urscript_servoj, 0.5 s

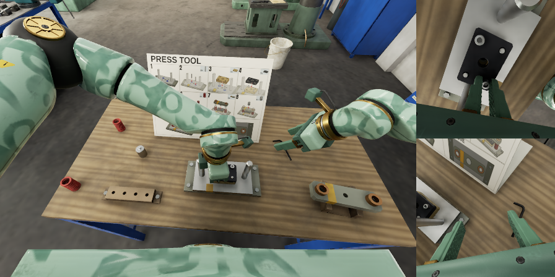R joints 80 73 -91 129 -128 61 -1, 420 -236 142, 36 35 -87, 71 -71 1, 70. L joints 102 2 -120 106 -111 70 1, 337 -20 69, -1 0 -100, -99 -13 0, 12. Torso joints 384. Base. Head 0 54. Camera 124 -1 551, 59 0 -81, 0 -100 0
servoj([1.3976, 1.2685, -1.5833, 2.2496, -2.2286, 1.0672, -0.0179]) # right
rq_move(93) # right
servoj([1.7723, 0.0333, -2.1009, 1.8469, -1.9297, 1.2179, 0.0104]) # left
rq_move(227) # left
set_torso([0.384])
set_base([0.000, 0.000, 0.0000])
set_head([0.0006, 0.9422])

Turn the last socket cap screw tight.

servoj([1.3981, 1.2684, -1.5831, 2.2508, -2.2296, 1.0683, -0.0168]) # right
servoj([1.8540, -0.0224, -2.1838, 1.8453, -1.8142, 1.1026, -1.1402]) # left
rq_move(255) # left
set_base([0.000, 0.000, 0.0001])
